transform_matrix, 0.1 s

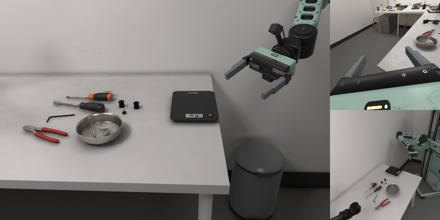R 508 246 222, 11 95 -30, 99 -8 9, 110. Camera 145 819 532, 67 -55 -51, -65 -76 -4
matrix: -0.065 0.992 0.107 0.508 0.306 -0.082 0.949 0.246 0.950 0.095 -0.298 0.222; gripper: 0.110

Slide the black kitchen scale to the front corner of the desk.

matrix: 0.041 0.969 0.243 0.532 0.353 -0.241 0.904 0.232 0.935 0.049 -0.352 0.224
